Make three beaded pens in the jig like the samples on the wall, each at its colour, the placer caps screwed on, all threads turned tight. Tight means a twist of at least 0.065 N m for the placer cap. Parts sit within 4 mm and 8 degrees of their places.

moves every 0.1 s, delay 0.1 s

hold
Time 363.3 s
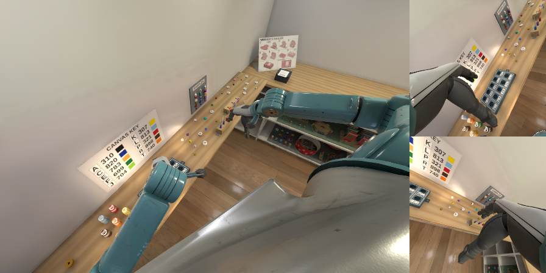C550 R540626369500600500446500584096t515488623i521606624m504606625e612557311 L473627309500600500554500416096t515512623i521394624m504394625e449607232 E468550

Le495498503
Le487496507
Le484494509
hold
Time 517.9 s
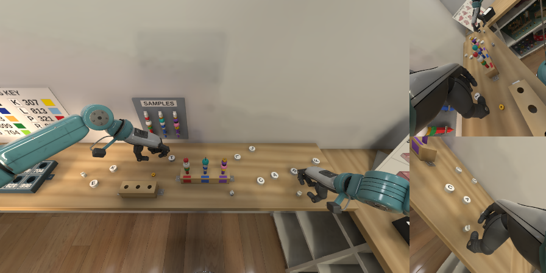C545 R590629316500600500482500598014t517526606i517568608m507544574e639552241 L455619337500600499406500466018t517477607i517430608m506456574e390567275 E500545

L486535502501484500500
L492530501501487500500
L497522500500490500500
L499512500
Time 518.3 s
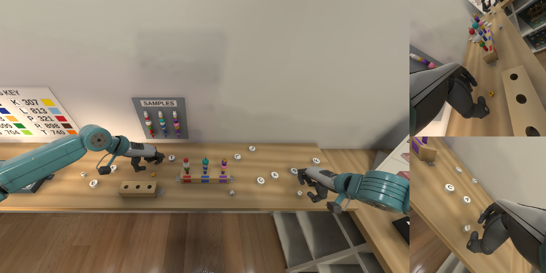C545 R590629316500600500482500598014t517526606i517568608m507544574e639552241 L453630337501600500413500450018t517477607i517430608m506456574e389571270 E500545

L500504500
hold
hold
L502505498t500497499i500503500
L503510496t500498499i500501500
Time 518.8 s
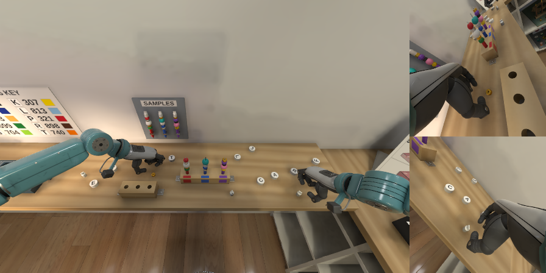C545 R590629316500600500482500598014t517526606i517568608m507544574e639552241 L453631337501600500413500450017t517476607i517431608m506456574e389571270 E500545

L503513495t500496499i500503499m500500498
L503513496t500501500i500501500m500500501
L502511496500500501500t500499500i500502500m501500500
L502508497m500500501
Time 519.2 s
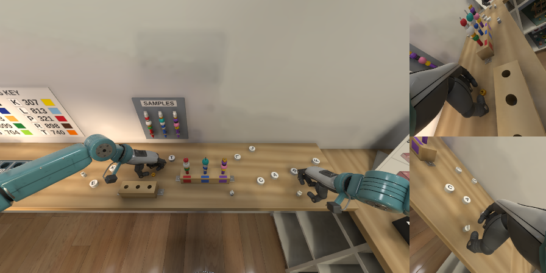C545 R590629316500600500482500598014t517526606i517568608m507544574e639552241 L454636335500600500413500450015t517474606i517432607m506457574e390574269 E500545

L501504499
Lt500497499i500504499m500500498
Lt500499500i500500501m500500501
Lm500500501
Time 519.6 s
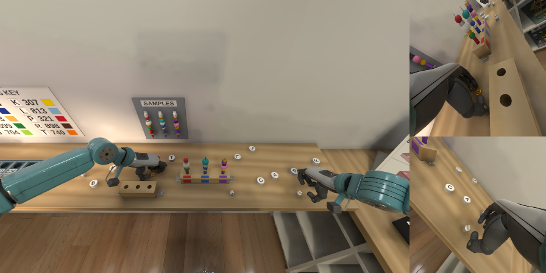C545 R590629316500600500482500598014t517526606i517568608m507544574e639552241 L454638334500600500413500450011t517472606i517434608m506457574e390574269 E500545

Lt500499501i500502501
L500501500t501496501i501505500
L500503500t501496500i501506499
Lt501496500i501506500
Li500505500
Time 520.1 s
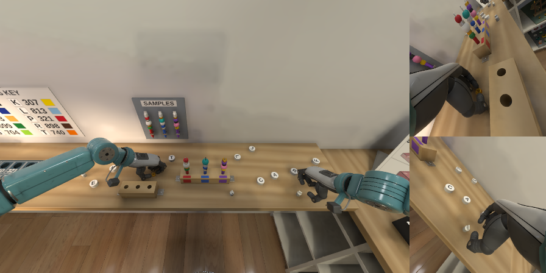C545 R590629316500600500482500598014t517526606i517568608m507544574e639552241 L454638335500600500413500450005t518468606i518440608m506457574e390574269 E500545

Lt499500500i499500500
Lt500501499i500501499m500500499
Lt500498498i501503498m500500497
L499500499t501496498i501505498
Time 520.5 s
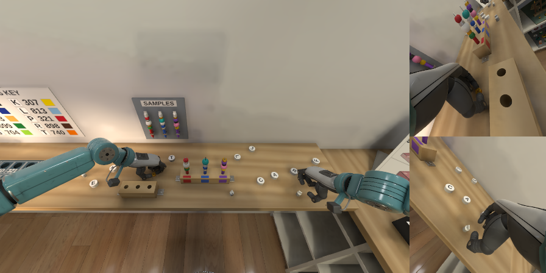C545 R590629316500600500482500598014t517526606i517568608m507544574e639552241 L454638335500600500413500450005t518469606i518441607m506457574e390574269 E500545

L500492499m500500497
L500481500t500495498i500505498m500500497
L501467501m500500497
L503457500i501506498m500500497
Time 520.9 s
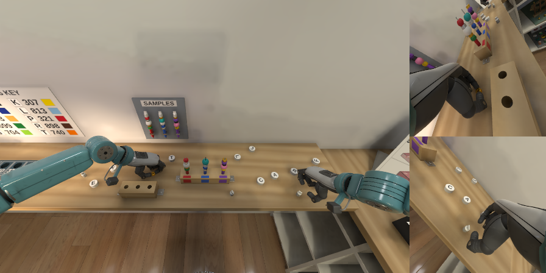C545 R590629316500600500482500598014t517526606i517568608m507544574e639552241 L454633334500600500413500450002t518467606i518442607m506457569e388571269 E500545

L507453500500505500500t501496498m500500497e496480508
L510453500500510500500m500500497
L517458499500515500500
L524465498499518500500m500499497
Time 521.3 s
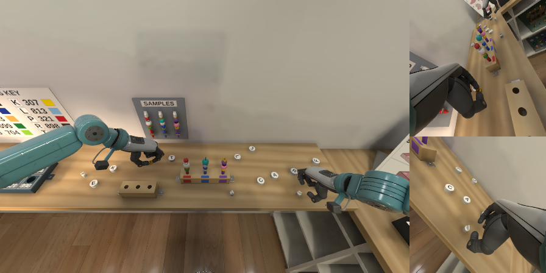C545 R590629316500600500482500598014t517526606i517568608m507544574e639552241 L458613334500600500409500459002t518467606i518442608m506457566e388564274 E500545

L532474498499519500500
L539483498500519500500
L543490498500519500500
L544493498500518500500
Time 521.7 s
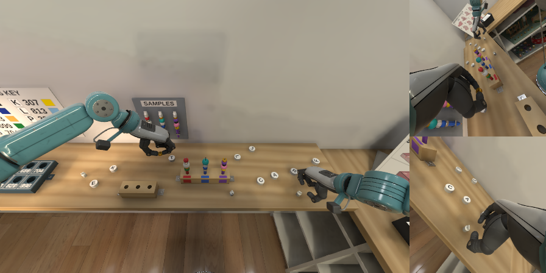C545 R590629316500600500482500598014t517526606i517568608m507544574e639552241 L472603333500600500401500486003t518466606i518442608m506456563e399564286 E500545

L544495497500518499500
L544497497500519499500
L544499497500519500500
L542499497500518500500e542494520
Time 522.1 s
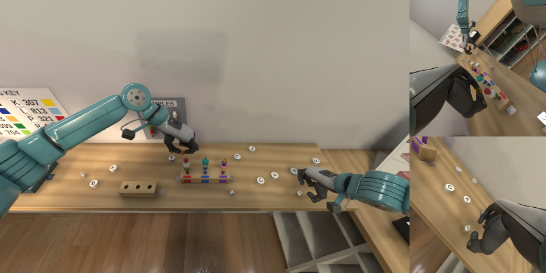C545 R590629316500600500482500598014t517526606i517568608m507544574e639552241 L491601332500600500401500514003t518466606i518442608m506456563e417564296 E500545

L535499498500515500500
L525499499501511500500
L513500499
L504500500500501500500
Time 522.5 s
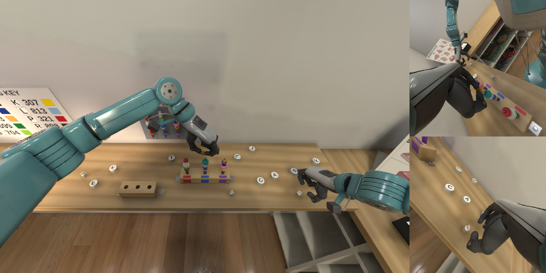C545 R590629316500600500482500598014t517526606i517568608m507544574e639552241 L505601332500600500406500534003t518466606i518442608m506456563e428562300 E500545

hold
hold
L499505500
L499510499
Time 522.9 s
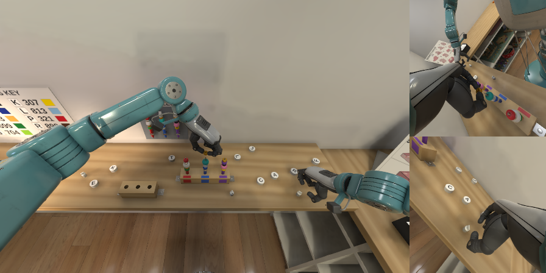C545 R590629316500600500482500598014t517526606i517568608m507544574e639552241 L505601332500600500406500534003t518466606i518442608m506456563e428563300 E500545

L500512500
L500510500
L500506500
hold
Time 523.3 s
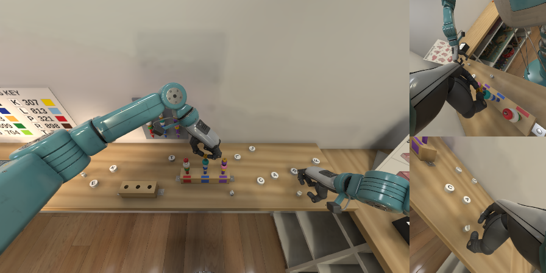C545 R590629316500600500482500598014t517526606i517568608m507544574e639552241 L505605332500600500406500534003t518466606i518442608m506456563e428565300 E500545

hold
R497506500t500501500i500498500 L499506499
R495512500t500502499i500498499 L498511498
R494515499t500501500i500499500 L499508498
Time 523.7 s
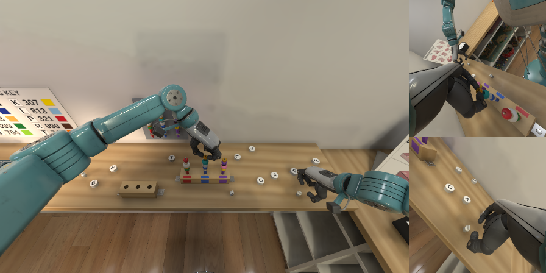C545 R589631316500600500482500598013t518527606i517567608m507544574e638555242 L505607331500600500406500534003t518466606i518442608m506456563e428566299 E500545

R495515499t500502500i500499500
R496513499t500504499i500497499m500500497 L500500499
R497509500t499500500i500500501m500500501
R499505500t500499500
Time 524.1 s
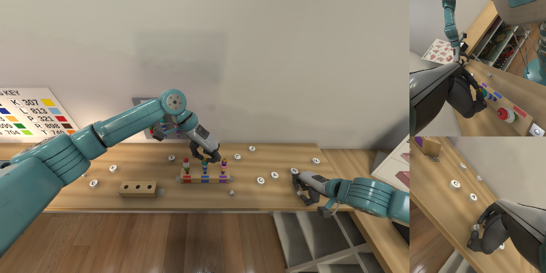C545 R587636316500600500482500598009t518530606i518565607m507544572e637559242 L505608331500600500406500534003t518466606i518442608m506456563e428566299 E500545

Rt500498501i500501501
hold
hold
hold
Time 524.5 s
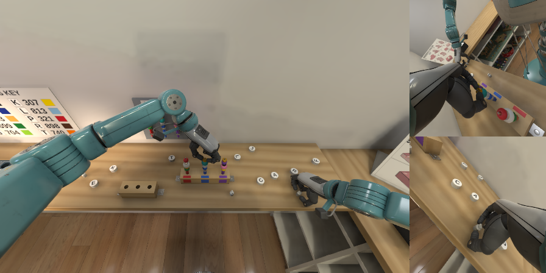C545 R587637316500600500482500598012t517528607i518566608m507544575e637559242 L505608331500600500406500534003t518466606i518442608m506456563e428566299 E500545

Rt500503500i500496500 L500501500t500497499i501504498
R500501500t500505500i500494500 Lt500499500i500501500
Lt500501500i500499500
Ri501494500 L500498500t500502500i500499500
Ri501494500 L499490500500499500500t500503501i500498500
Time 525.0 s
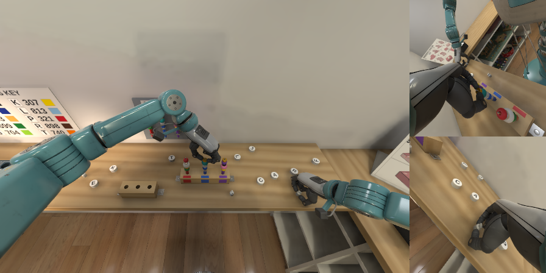C545 R587637316500600500482500598004t517533607i518560608m507544575e637559242 L505608331500600500406500534005t518468606i518440608m506456563e428566299 E500545

R500498500t500499500i500499499 L496482501500496500500t500503501i499498500
R499491500501497500500t500500499i500499498m500500499 L487482501500493500500t500506501i499493500m500500502
R498482500501493500500t501503497i501497497m500500497 L476487501500491500500t500504500m500501506
R493472501500488500500t501505497i501495497 L463494501500488500500t500502499m500500506
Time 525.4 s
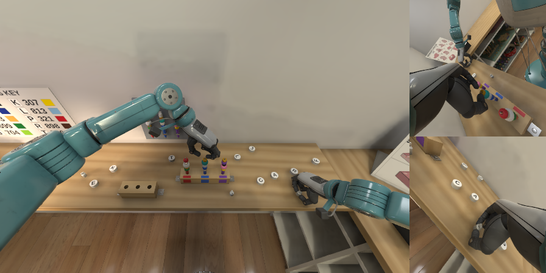C545 R587635316500600500479500598004t517532606i518558608m507544574e638556242 L501602331500600500404500527012t518473608i517436608m506456564e421564298 E500545

R486466503500483500500i501496498m500500497 L454500501500485500500m500500506e455499481
R477468505500481500500t500504499i501494498m500500497 L448503502500484499500m500500505e453499476
R470473506500481500500m500500497 L447505502499484500500m500500504e456499473
R465479507500481500500m500500497 L447507502499483500500e460498471
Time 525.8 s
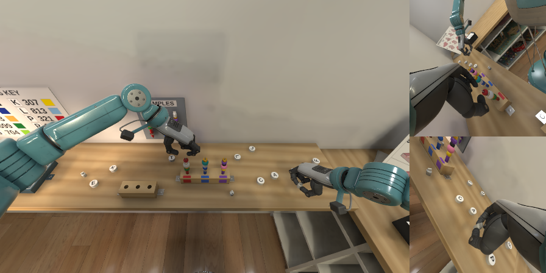C545 R580622317500600500456500590002t518534606i519558608m507544570e638554245 L481602332500600500400500505014t518474607i517433608m506456572e402564288 E500545

R463483507500481500500m500500497 L448509502500483500500t499500500
R462485507500481500500 L448510503500483500500m500500501
R462486508500480500500m500500497e486516530 L448511502500484500500
R462486508500480500500 L448512502500484500500
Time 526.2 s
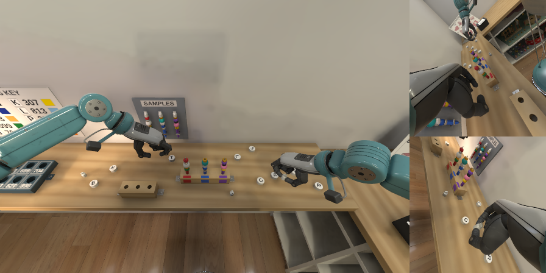C545 R562614320500600500430500571002t518534606i519558608m507544566e633562256 L455606332501600500403501476014t517473607i517433608m506456574e387563274 E500545

R462485508500481500500m500500497 L449514502500483500500
R461486507500481500500 L449515502500483500500
R462487508500481500500 L449516502500483501500
R461489508500481500500m500501499 L450517502500483501500
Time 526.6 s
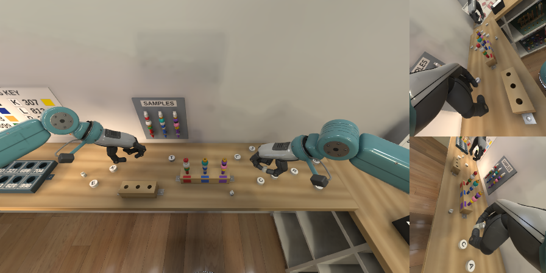C545 R547608323500600501414500551002t518534606i519558608m507544563e624567270 L436612333501600500410501456014t517473607i517433608m506456574e378560261 E500545

R461489508500482500500 L450517502500483500500
R461490508500482500500 L449517502500484500500
R460491507500481500500 L449517502500484500500
R460492508500481500500 L450517502500483500500
